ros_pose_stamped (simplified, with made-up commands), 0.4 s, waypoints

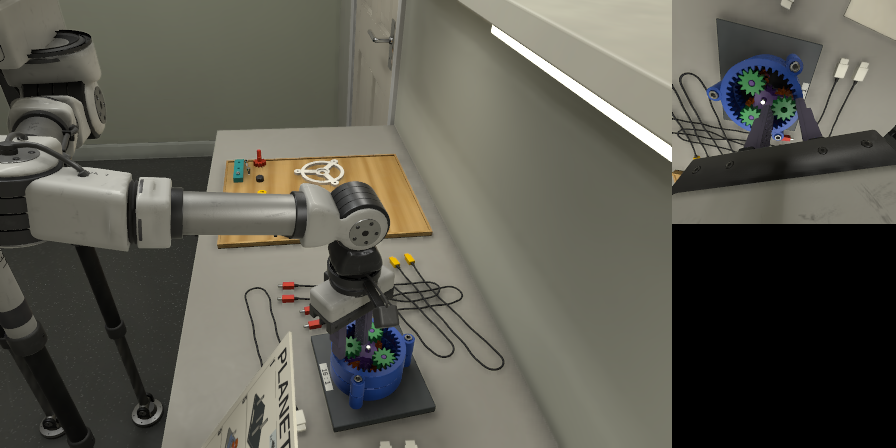R 674 -340 88, 1 -1 -100, -85 -53 0, 32. Base. Camera 587 -802 641, 11 80 -59, 99 -12 2
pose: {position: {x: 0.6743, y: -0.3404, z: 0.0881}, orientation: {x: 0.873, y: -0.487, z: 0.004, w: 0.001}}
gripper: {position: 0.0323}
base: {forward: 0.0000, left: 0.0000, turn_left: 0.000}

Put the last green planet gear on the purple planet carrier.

pose: {position: {x: 0.6742, y: -0.3404, z: 0.0825}, orientation: {x: 0.873, y: -0.487, z: 0.006, w: -0.002}}
gripper: {position: 0.0473}
base: {forward: -0.0001, left: 0.0000, turn_left: 0.000}
